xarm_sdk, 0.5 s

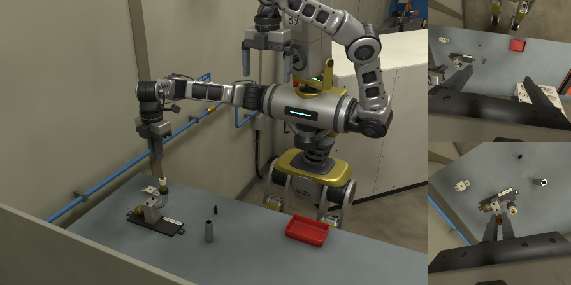R 497 -307 260, 0 0 -100, 9 100 0, 11. L 341 -15 517, 0 0 -100, 0 100 0, 110. Base. Camera 1211 432 821, -72 -52 -46, -57 82 -4
right.set_servo_cartesian([497.3, -307.4, 260.0, 179.7, -0.1, 174.8])
right.set_gripper_position(84)
left.set_servo_cartesian([341.0, -15.5, 516.8, -179.9, 0.1, -180.0])
left.set_gripper_position(850)
base.move(0.0, 0.0, 0.0)

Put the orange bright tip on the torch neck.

right.set_servo_cartesian([518.7, -273.2, 246.4, 179.9, -0.1, 185.7])
right.set_gripper_position(0)
left.set_servo_cartesian([340.8, -15.6, 516.9, -179.9, 0.1, -180.0])
